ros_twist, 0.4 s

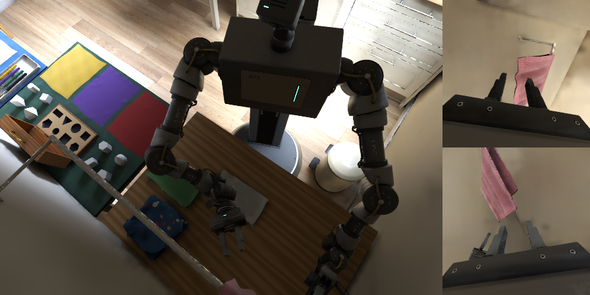R 647 -25 1079, 85 39 37, 50 -81 -29, 40. L 751 213 1083, 68 -42 61, -62 12 78, 40. Base. Camera 652 8 1949, -34 -16 -93, -23 97 -8

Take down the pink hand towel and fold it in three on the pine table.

right_twist: {linear: {x: 0.060, y: 0.020, z: 0.063}, angular: {x: -0.02, y: -0.03, z: 0.05}}
right_gripper: {position: 0.040}
left_twist: {linear: {x: 0.046, y: -0.017, z: 0.066}, angular: {x: 0.00, y: 0.00, z: -0.01}}
left_gripper: {position: 0.040}
cmd_vel: {linear: {x: 0.000, y: 0.000}, angular: {z: 0.000}}
